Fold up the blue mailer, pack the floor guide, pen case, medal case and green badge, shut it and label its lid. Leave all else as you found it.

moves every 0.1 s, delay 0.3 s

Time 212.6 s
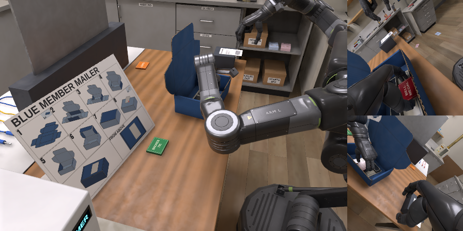C536 R582609541500600500402500518050t515514624i523579625m506579625r490540566l479539559e670588575 L539648488500600500463500407058t516491624i524418625m507417626r490458556l478458551e532616391

L502462499l500501503
L498460494501500500500r500500502l500501504
L492465486r500500502l501501504e497482492
L480475474501500500500r500500502e500487479
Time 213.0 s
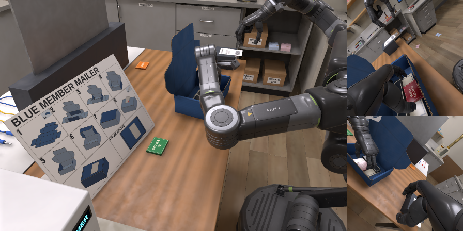C536 R582609541500600500402500518050t515514624i523579625m506579625r490540566l479539559e670588575 L539639488500600500463500407072t515497624i524410625m507410626r490459561l478460555e531612392

L469486460502499499500r500500502
L462494450503499499500r500500502l500500501
L459499446503499499500r500500502
L459499447503499499500
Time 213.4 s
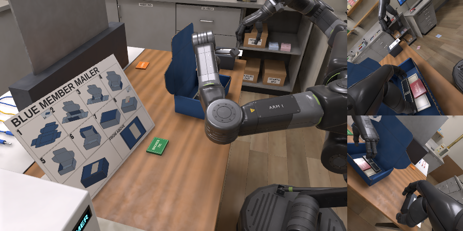C536 R583609541500600500402500518050t515514624i523579625m506579625r490540566l479539559e670588575 L534627481500600501463501407072t515497624i524410625m507410626r490460563l479461559e530606389

L459499448502499499500r500500501
L460499448502499499500e510497472
L460499448502499499500e509495476
L460499447502499499500e508494480
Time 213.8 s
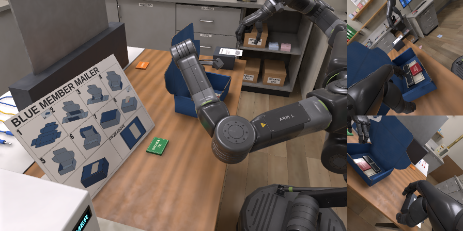C536 R582609541500600500402500518050t515514624i523579625m506579625r490540566l479539559e670588575 L517626461502600506465506407072t515497624i524410625m507410626r490460566l479461560e534607372

L460500447502499499500
L462503450502499499500
L465510454502500499500
L471516462502500500500
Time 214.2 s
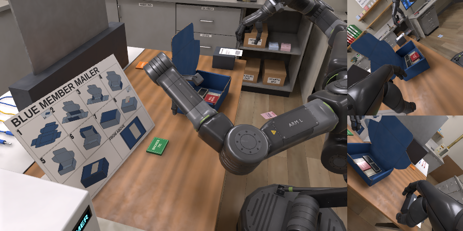C536 R582609541500600500402500518050t515514624i523579625m506579625r490540566l479539559e670588575 L501626440503600509466510406072t515497624i524410625m507410626r490460566l479461560e537606362

L480521473
L488522483500499500500
L493520490
L496513494
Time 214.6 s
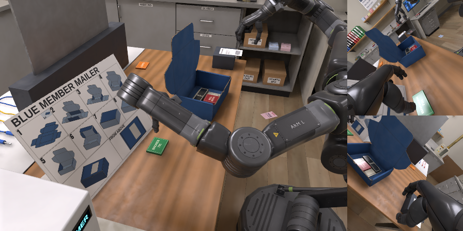C536 R582609541500600500402500518050t515514624i523579625m506579625r490540566l479539559e670588575 L487631423505599513467514407072t515497624i524410625m507410626r490460566l479461560e538606360

L498506498
hold
hold
hold
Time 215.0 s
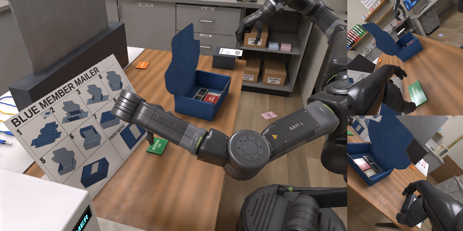C536 R582609541500600500402500518050t515514624i523579625m506579625r490540566l479539559e670588575 L484638419505599513468514406072t515497624i524410625m507410626r490460566l479461560e538608361

hold
hold
L502498500
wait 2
L501499500
hold
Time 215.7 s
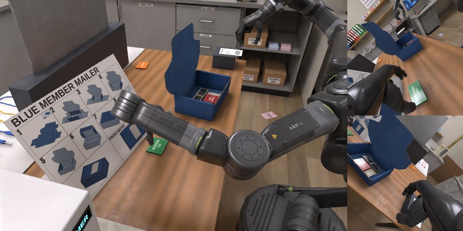C536 R582609541500600500402500518050t515514624i523579625m506579625r490540566l479539559e670588575 L484638419505599513468514406072t515497624i524410625m507410626r490460566l479461560e538608361

hold
L501512501t500504500i500495500m500496500
L502525502
L502531502
L502526503
L503518503499500501500e501504499
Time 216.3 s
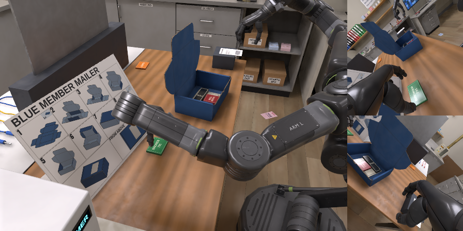C536 R582609541500600500402500518050t515514624i523579625m506579625r490540566l479539559e670588575 L484641419505599513468514406076t515499624i524407625m507408626r490460566l479461560e539609361

L503511504498500501500e500500499
L503506504496500502500
L503505505494500502500
L502505505492500503500
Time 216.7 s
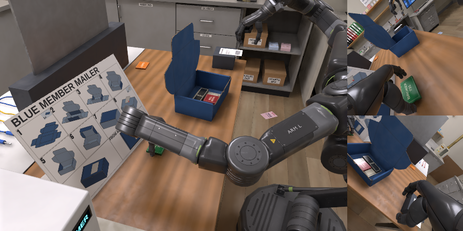C536 R582609541500600500402500518050t515514624i523579625m506579625r490540566l479539559e670588575 L484651421504599512467513406080t515501624i524405625m507406626r490460566l479461560e539613361

L502506504493500503500
L501505502496500502500
hold
Lt500498500m499498500
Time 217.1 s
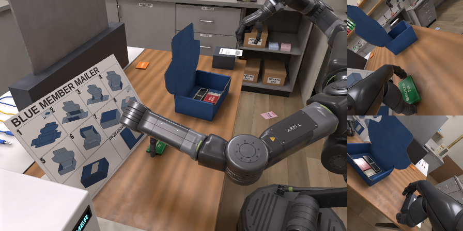C536 R582609541500600500402500518050t515514624i523579625m506579625r490540566l479539559e670588575 L485654422501600503467503406083t515504624i524405625m507406626r490460566l479461560e539612361

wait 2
L501501499t500493500i500505500m499505501
L501499499500500500500m500506501
Li500505500
Li499500500m500505500
